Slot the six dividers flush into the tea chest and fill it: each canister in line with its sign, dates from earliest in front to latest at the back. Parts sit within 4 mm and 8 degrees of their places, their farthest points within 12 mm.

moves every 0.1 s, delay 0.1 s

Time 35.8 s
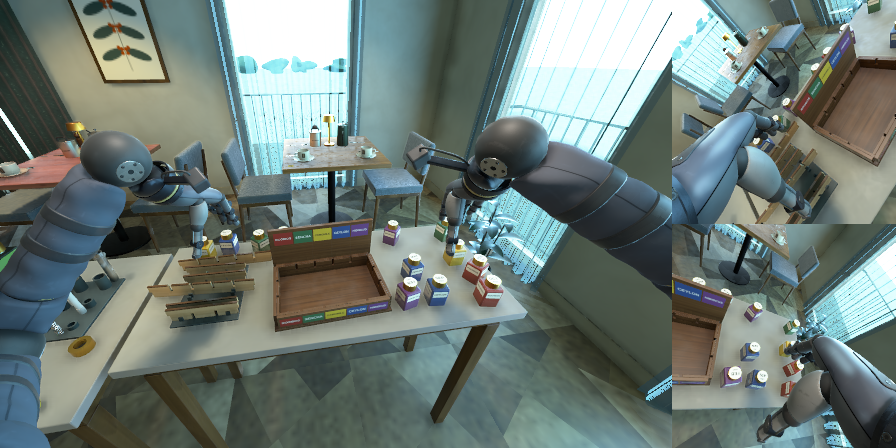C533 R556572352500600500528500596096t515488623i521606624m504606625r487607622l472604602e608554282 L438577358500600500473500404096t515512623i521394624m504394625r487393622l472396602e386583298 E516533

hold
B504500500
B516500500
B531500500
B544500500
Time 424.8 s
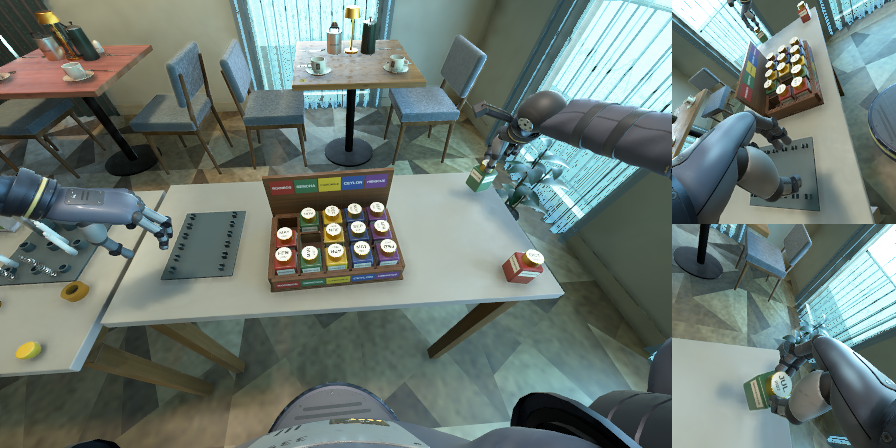C550 R603605388500600500547500588030t515523624i524567625m507568625r491540558l479540553e621543291 L414595316500600500410500457043t515482625i524425625m507424626r490460566l479461560e361552236 E495551

R462481468
R460483469499502500500r499501499l500501499
R457485469499502500500e498489500
R456487470499502500500e495489504
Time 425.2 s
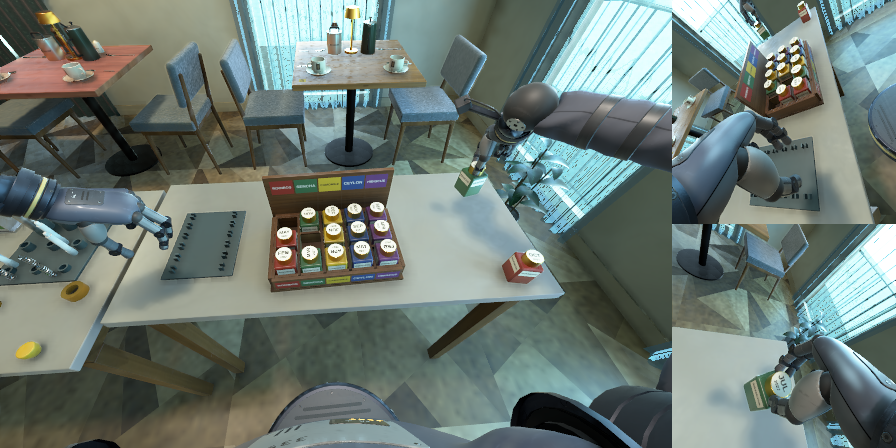C550 R586598374500600501550499587030t515523624i524567625m507568625r490541557l478541552e622539288 L414595316500600500410500457043t515482625i524425625m507424626r490460566l479461560e361552236 E495551

R455488471499502500500r500502499e492490508
R454489473499502500500e488489512
R454491474499502500500e483487516
R453491475499502500500
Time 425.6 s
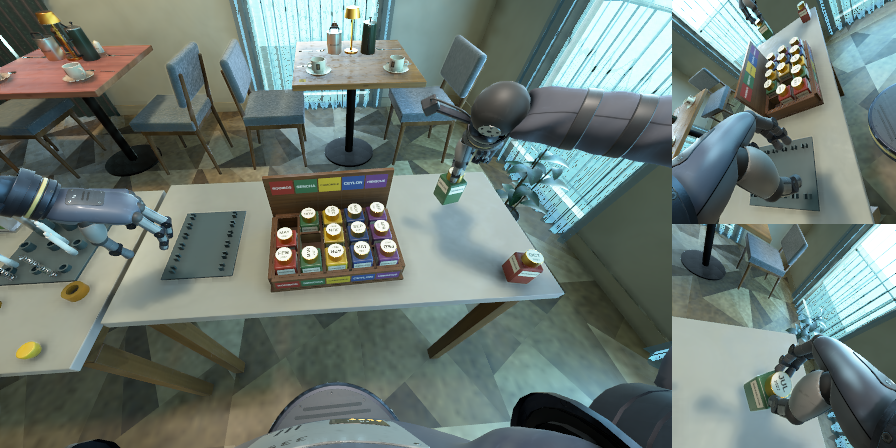C550 R566593362500600501553499585030t515523624i524567625m507568625r490543556l478541551e617534293 L414595315500600500410500457043t515482625i524425625m507424626r490460566l479461560e361552236 E495551

R452491476499502500500
R451493477499502500500
R451494478499502500500
R451494480500502500500
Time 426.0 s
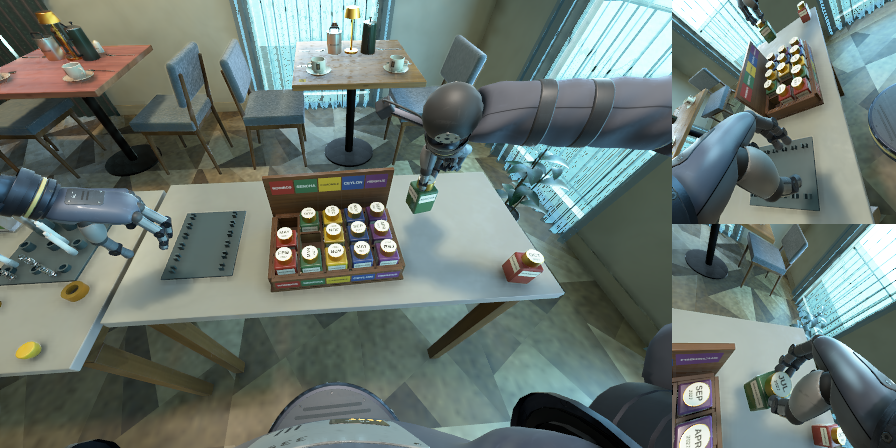C550 R548590354500600500555500584030t515523624i524567625m507568625r490543556l478541551e609530300 L414595316500600500410500457043t515482625i524425625m507424626r490460566l479461560e361552236 E495551

R450494482e459487523
R450495483500502501500e456488521
R449496484e453490519
R449497485499502500500
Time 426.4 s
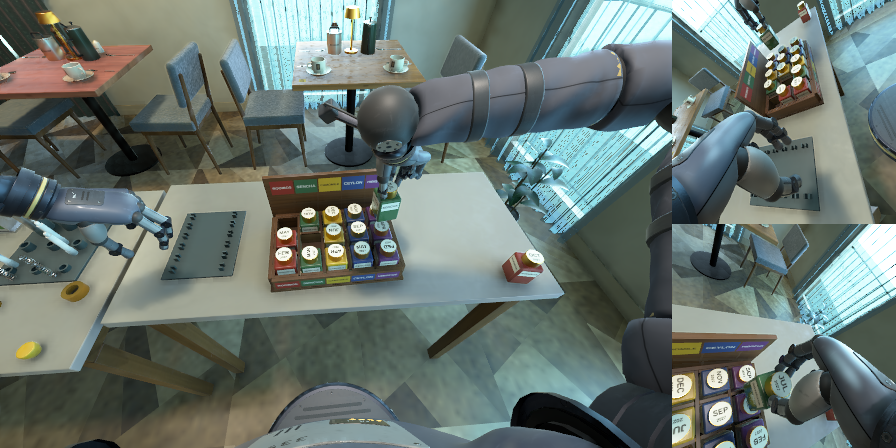C550 R523588345500600501558499582030t515523624i524567625m507568625r490543556l478541551e586524312 L414595316500600500410500457043t515482625i524425625m507424626r490460566l479461560e361552236 E495551

R448497487499502500500e446489513
R448499489500502500500e444486507
R448501490500502500500e444492505
R449504492500503501500e447501504
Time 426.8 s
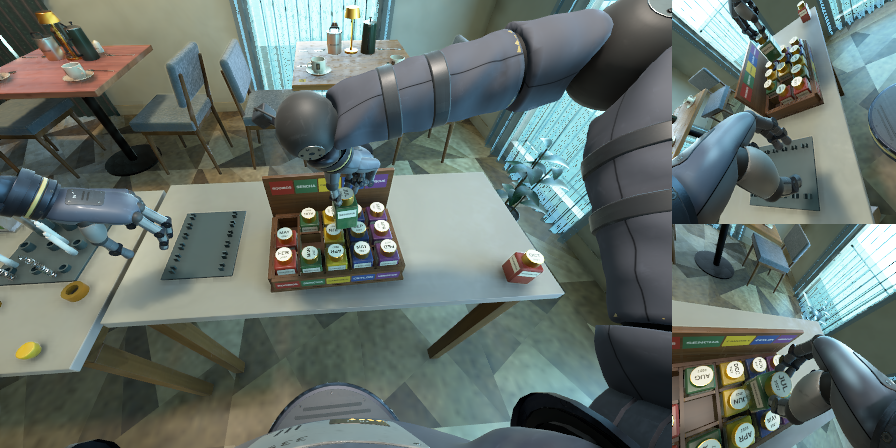C550 R500588340501600500560500580030t515523624i524567625m507568625r490543556l478541551e562520317 L414595315500600500410500457043t515482625i524425625m507424626r490460566l479461560e361552236 E495551

R457512495500503501500
R468520497500503500500
R483523499
R496521500
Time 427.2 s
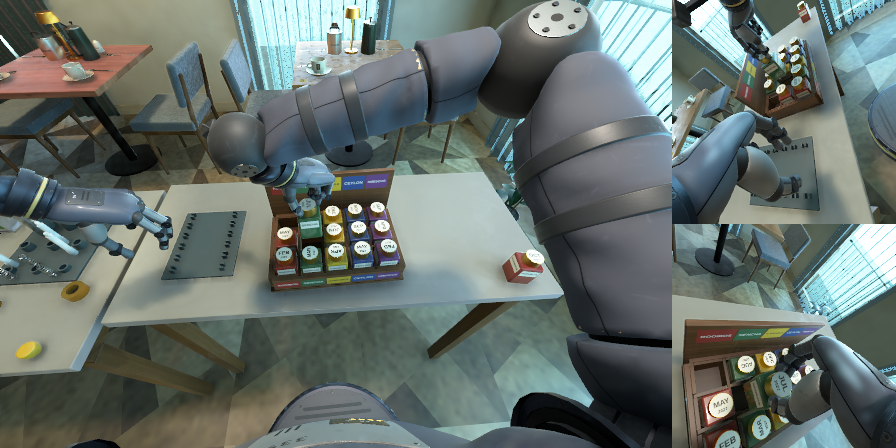C550 R485595339501600500564500577030t515523624i524567625m507568625r490543556l478541551e546525318 L414595315500600500410500457043t515482625i524425625m507424626r490460566l479461560e361552236 E495551

R501512500
hold
hold
hold
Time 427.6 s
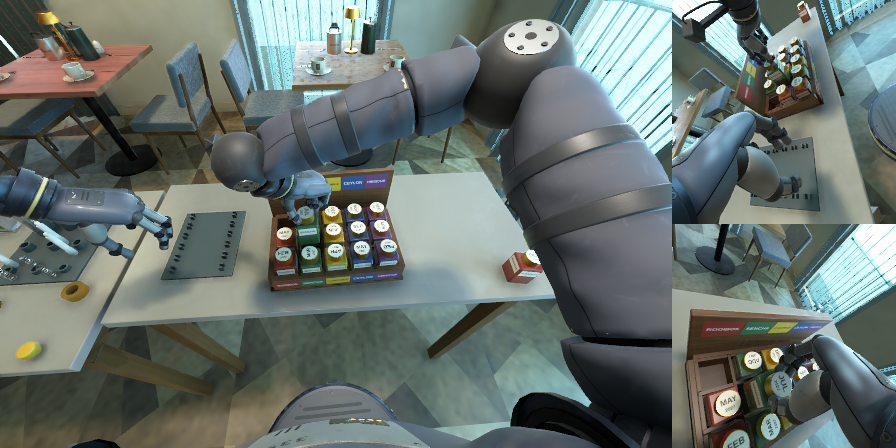C550 R485598339500600500564500577030t515523624i524567625m507568625r490543556l478541551e545527319 L414595316500600500410500457043t515482625i524425625m507424626r490460566l479461560e361552236 E495551

hold
R501508501501501501500
R502516501502501501500
R501518501502501501500
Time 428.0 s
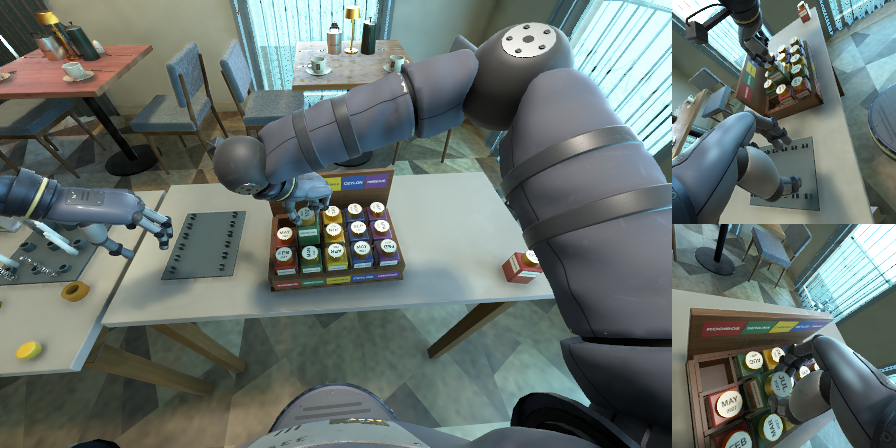C550 R485601339500600501564499577030t515523624i524567625m507568625r490543556l478541551e545527319 L414595316500600500410500457043t515482625i524425625m507424626r490460566l479461560e361552236 E495551

R500517500
R500520500
R501523500
R501520500
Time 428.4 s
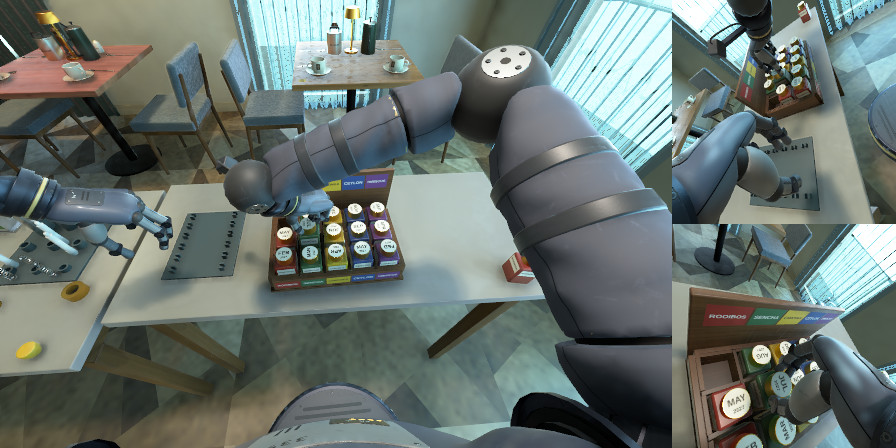C550 R486611340499600502565499576030t515523624i524567625m507568625r490543556l478541551e544534321 L414595316500600500410500457043t515482625i524425625m507424626r490460566l479461560e361552236 E495551

R500515499
R500508500
R500503500t502509498i499495499m499497499
R500500499t501503500i500498500m500499500
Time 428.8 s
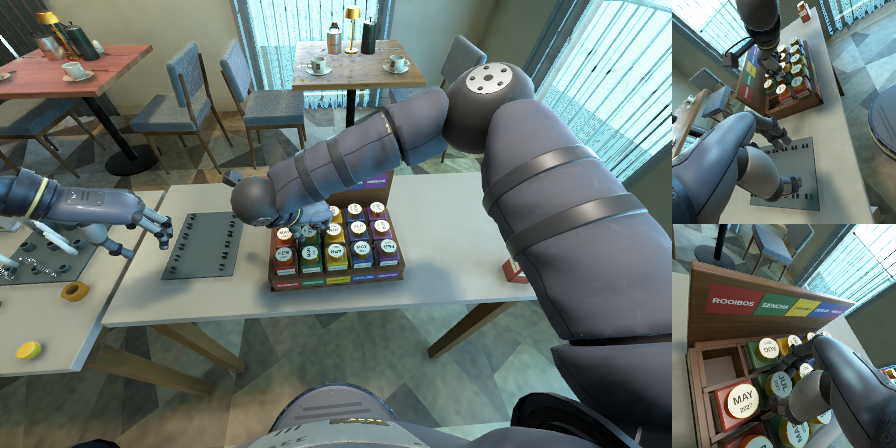C550 R486615340499600502565499576030t515523624i524567626m506568625r490543556l478541551e543536321 L414595316500600500410500457043t515482625i524425625m507424626r490460566l479461560e361552236 E495551

R499498498t500499500i500501500m500501500
R499490498t499498500i500502500m500502500
R502481499t500497500i500503500m500503500
R515476498499502499500t500498500
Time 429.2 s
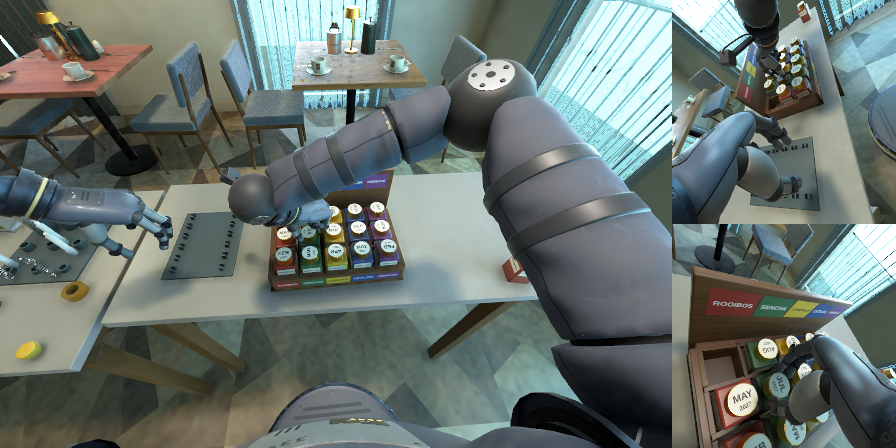C550 R485613339499600502565499576033t515522624i524569626m506570625r490543556l478541551e543535321 L414595315500600500410500457043t515482625i524425625m507424626r490460566l479461560e361552235 E495551

R529476497498504498500t500498500i500505500m500504500r500498503l500499501
R541481495498504498500t500498500i499505500m500504500r500497504l501498505
R549488494499504499500r500498506l500499504
R552492494499504499500l500499503
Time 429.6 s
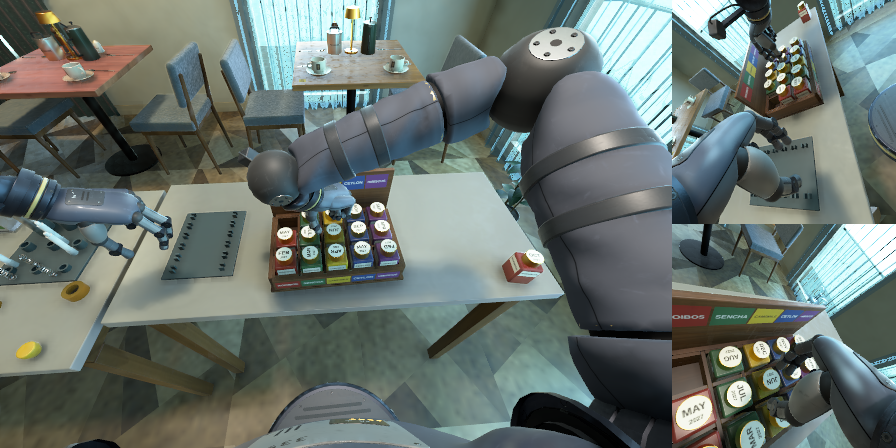C550 R502603337501600500569499572041t515519624i524575626m506575625r490540560l478540555e559527320 L414595316500600500410500457043t515482625i524425625m507424626r490460566l479461560e361552236 E495551

R552495494498503498500r500500502l500500502
R552497493498503498500r500500502
R552499493498503499500r500500502l501500502
R552500494499503499500r500500502
